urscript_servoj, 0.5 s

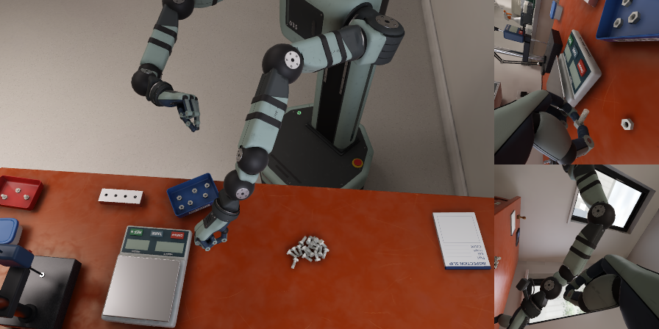R joints 92 17 58 57 -57 -48 -100, 566 74 204, 29 89 -36, -64 46 62, 0, tips 12 35 104, 15 44 106, 5 37 57, -8 35 51. L joints 108 -13 -48 65 -35 2 -1, 697 296 48, 14 36 -92, -92 38 1, 3, tips 17 -28 90, 16 -48 91, 5 -38 53, -9 -36 47. Torso joints 621. Camera 801 651 1006, -28 -43 -86, -77 63 -6
servoj([1.6081, 0.2888, 1.0036, 0.9904, -0.9957, -0.8390, -1.7432]) # right
rq_move(255) # right
set_thumb([0.012, 0.035, 0.104]) # right
set_index([0.015, 0.044, 0.106]) # right
set_middle([0.005, 0.037, 0.057]) # right
set_ring([-0.008, 0.035, 0.051]) # right
servoj([1.8907, -0.2320, -0.8348, 1.1316, -0.6102, 0.0390, -0.0108]) # left
rq_move(247) # left
set_thumb([0.017, -0.028, 0.090]) # left
set_index([0.016, -0.048, 0.091]) # left
set_middle([0.005, -0.038, 0.053]) # left
set_ring([-0.009, -0.036, 0.047]) # left
set_torso([0.621])

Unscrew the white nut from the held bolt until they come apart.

servoj([1.5965, 0.5048, 1.0621, 1.6031, -0.7609, -0.0099, -1.3424]) # right
set_thumb([0.012, 0.039, 0.103]) # right
set_index([0.016, 0.041, 0.105]) # right
set_middle([0.005, 0.037, 0.058]) # right
servoj([1.7982, -0.2382, -0.8232, 1.1213, -0.5149, 0.1046, -0.0229]) # left
rq_move(255) # left
set_thumb([0.017, -0.035, 0.087]) # left
set_index([0.016, -0.042, 0.088]) # left
set_ring([-0.009, -0.035, 0.047]) # left
